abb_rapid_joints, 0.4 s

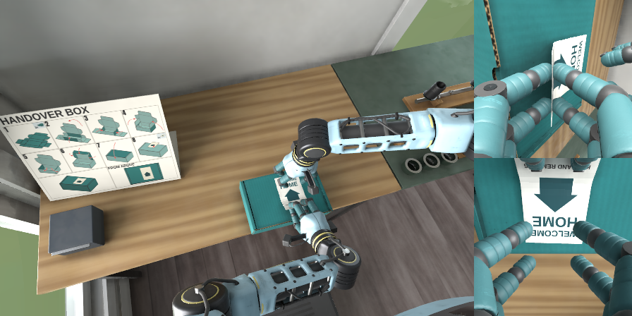R joints 64 16 -98 79 67 -72 -19, 436 -28 912, -1 0 -100, 3 100 0, 34, tips 19 -25 131, 19 25 131, -19 25 131, -19 -25 131. L joints 25 14 -97 92 -28 -82 -80, 357 -21 882, 77 -2 -63, 63 -2 77, 0, tips 19 6 131, 19 -6 131, -19 -7 130, -19 6 131. Torso joints 878. Base. Camera 231 214 1607, 40 -14 -91, -28 -96 2
T_ROB_R: MoveAbsJ [63.7,15.8,-98.1,79.3,67.2,-71.7,-19.0], vmax, fine, tool0;
T_ROB_R: g_MoveTo 34.5;
T_ROB_R: Set_thumb [18.5,-25.3,130.9];
T_ROB_R: Set_index [18.6,25.4,130.9];
T_ROB_R: Set_middle [-18.6,25.2,130.6];
T_ROB_R: Set_ring [-18.6,-25.2,131.0];
T_ROB_L: MoveAbsJ [24.8,13.8,-97.0,92.4,-28.1,-81.6,-79.8], vmax, fine, tool0;
T_ROB_L: g_MoveTo 0.0;
T_ROB_L: Set_thumb [18.6,6.0,131.0];
T_ROB_L: Set_index [18.6,-6.5,130.5];
T_ROB_L: Set_middle [-18.6,-6.8,130.1];
T_ROB_L: Set_ring [-18.6,5.6,130.5];
Set_torso [877.6];
Set_base [0.0,0.0,0.0];

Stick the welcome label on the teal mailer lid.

T_ROB_R: MoveAbsJ [59.9,12.5,-100.7,72.5,65.1,-66.4,-20.1], vmax, fine, tool0;
T_ROB_R: g_MoveTo 34.6;
T_ROB_R: Set_thumb [18.5,-25.5,131.0];
T_ROB_R: Set_index [18.6,25.7,130.6];
T_ROB_R: Set_middle [-18.6,25.5,130.6];
T_ROB_R: Set_ring [-18.6,-25.2,130.8];
T_ROB_L: MoveAbsJ [24.9,14.0,-96.8,92.9,-26.9,-81.7,-80.3], vmax, fine, tool0;
T_ROB_L: Set_thumb [18.6,1.6,129.5];
T_ROB_L: Set_index [18.6,1.6,126.4];
T_ROB_L: Set_middle [-18.6,-0.2,127.0];
T_ROB_L: Set_ring [-18.6,-1.0,127.4];
Set_base [-0.1,0.0,0.0];
